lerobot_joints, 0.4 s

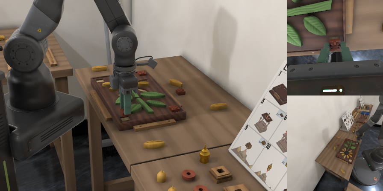R joints 57 33 122 0 26 -17, 170 -287 63, 0 0 -100, -64 -77 0, 27. Torso joints 424. Camera -822 -928 679, 78 45 -44, 50 -86 0
{"j1.pos": 56.6, "j2.pos": 32.6, "j3.pos": 121.9, "j4.pos": -0.2, "j5.pos": 25.6, "j6.pos": -16.7, "grip.pos": 25, "t1.pos": 423.8}

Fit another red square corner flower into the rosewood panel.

{"j1.pos": 56.4, "j2.pos": 33.1, "j3.pos": 122.1, "j4.pos": -0.2, "j5.pos": 24.8, "j6.pos": -16.6, "grip.pos": 19, "t1.pos": 423.7}
